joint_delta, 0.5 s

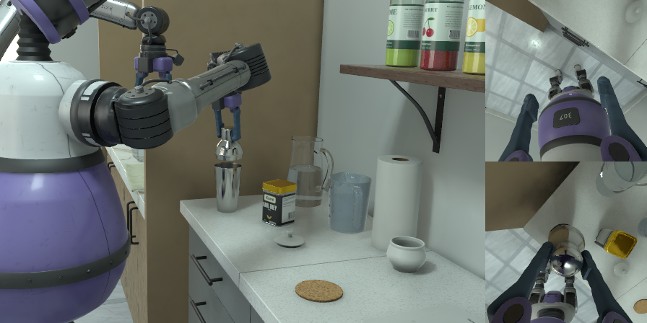R joints 106 13 -107 58 -77 80 -123, 657 -124 240, 19 -1 -98, -26 -97 -4, 45. L joints 141 -1 -113 90 -37 75 -108, 373 -56 344, 0 0 -100, 0 -100 0, 100. Torso joints 300. Camera -812 -880 519, 88 42 -21, 44 -90 3

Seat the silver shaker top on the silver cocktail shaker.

R492489500483496493496490
